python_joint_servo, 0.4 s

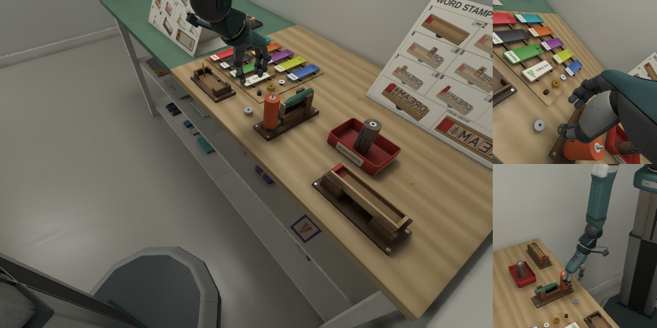R joints 18 71 100 -28 0, 573 -151 132, 0 0 -100, 95 -31 0, 40, tips 15 20 124, 24 75 125, 7 75 125. Torso joints 980. Base. Camera 44 -433 502, 55 31 -78, 48 -88 -1
arm.servo_j([0.315, 1.246, 1.750, -0.496, -0.001])
arm.gripper.move(0.040)
arm.move_thumb(0.015, 0.020, 0.124)
arm.move_index(0.024, 0.075, 0.125)
arm.move_middle(0.007, 0.075, 0.125)
torso.move(0.980)
base.move(0.000, 0.000, 0.000)

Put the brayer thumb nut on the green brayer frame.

arm.servo_j([0.300, 1.460, 1.557, -0.516, 0.006])
arm.move_thumb(0.015, 0.019, 0.124)
arm.move_index(0.024, 0.074, 0.126)
arm.move_middle(0.006, 0.074, 0.126)
